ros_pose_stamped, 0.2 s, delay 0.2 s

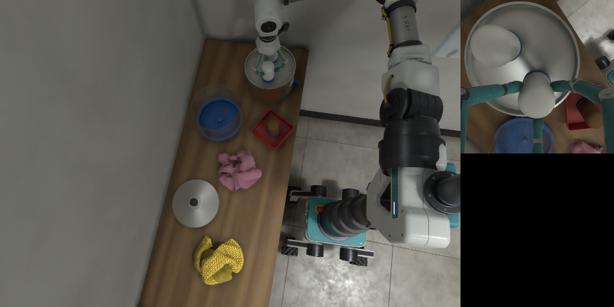R 397 -503 197, 0 0 -100, -32 95 -1, 44, tips 0 -29 199, 24 13 199, -25 16 199. Base. Camera 325 131 1276, 15 -25 -96, -98 -13 -12
pose: {position: {x: 0.3967, y: -0.5031, z: 0.1967}, orientation: {x: -0.163, y: 0.987, z: -0.003, w: 0.001}}
gripper: {position: 0.0441}
thumb: {thumb_x: 0.0000, thumb_y: -0.0287, thumb_z: 0.1988}
index: {index_x: 0.0237, index_y: 0.0135, index_z: 0.1991}
middle: {middle_x: -0.0249, middle_y: 0.0156, middle_z: 0.1991}
base: {forward: 0.0000, left: 0.0000, turn_left: 0.000}

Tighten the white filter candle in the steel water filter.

pose: {position: {x: 0.3976, y: -0.5017, z: 0.1971}, orientation: {x: 0.403, y: 0.915, z: -0.002, w: 0.000}}
gripper: {position: 0.0294}
thumb: {thumb_x: 0.0000, thumb_y: -0.0073, thumb_z: 0.1921}
index: {index_x: -0.0041, index_y: 0.0005, index_z: 0.1891}
middle: {middle_x: -0.0006, middle_y: -0.0037, middle_z: 0.1901}
base: {forward: 0.0001, left: 0.0001, turn_left: 0.000}
